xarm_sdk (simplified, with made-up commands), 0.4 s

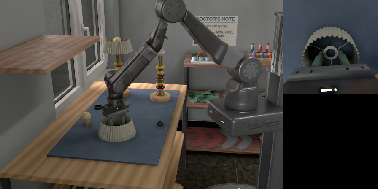R 625 -52 29, 0 0 -100, 90 43 0, 49. Base. Camera 838 1338 699, -22 -91 -34, -97 24 -2
arm.set_servo_cartesian([625.3, -51.7, 29.3, -180.0, -0.2, 115.4])
arm.set_gripper_position(379)
base.move(0.0, 0.0, 0.0)

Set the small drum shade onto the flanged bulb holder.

arm.set_servo_cartesian([591.5, -93.7, 77.2, -179.9, -0.2, 124.8])
arm.set_gripper_position(360)
base.move(-0.2, -0.1, 0.0)
